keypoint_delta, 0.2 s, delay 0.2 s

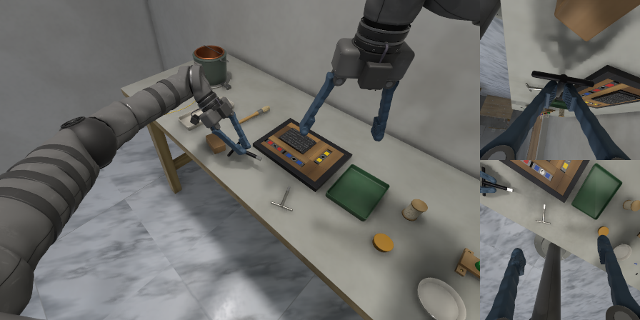R 196 307 351, 0 100 0, 99 0 -11, 124. L 10 539 529, 58 74 -35, 52 0 86, 10. Camera 1425, 0 75 66, 100 0 0

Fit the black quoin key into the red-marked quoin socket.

R500500500 L539461506443532488447532512
